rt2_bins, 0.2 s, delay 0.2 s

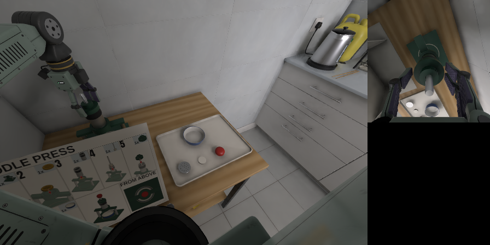R 753 97 229, 0 0 -100, 89 -46 0, 74. Base. Head -26 47. Camera 227 -36 575, 61 -31 -73, -45 -90 0

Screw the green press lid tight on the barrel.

0 128 128 128 128 128 46 132 128 128 128 128 128
